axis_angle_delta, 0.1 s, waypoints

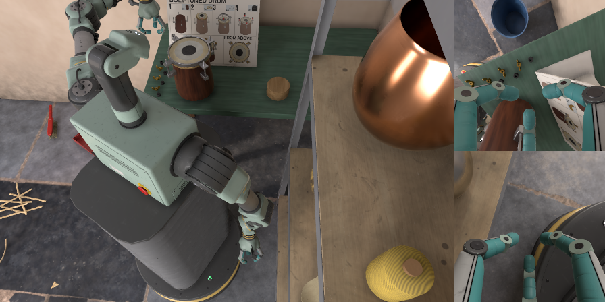R 88 -314 333, -34 -25 -91, -28 95 -15, 36, tips 0 -26 146, 22 13 147, -22 13 147. L 555 485 954, -1 0 -100, 82 57 -1, 35, tips 0 29 133, 21 -12 132, -21 -12 132. Base. Camera -224 -478 1839, 42 33 -85, 56 -83 -4

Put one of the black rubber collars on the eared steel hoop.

right position: -0.1 -0.1 0.0; gripper: 3.5; thumb: 0.0 0.0 0.1; index: 0.1 0.0 0.0; middle: 0.0 0.0 0.0
left position: 0.3 1.4 -6.3; rotation: -0.06 -0.04 -1.00 5.1; gripper: 3.4; thumb: 0.0 -0.3 -0.1; index: 0.0 0.0 0.0; middle: 0.0 0.0 0.0
base: 0.0 0.0 0.0
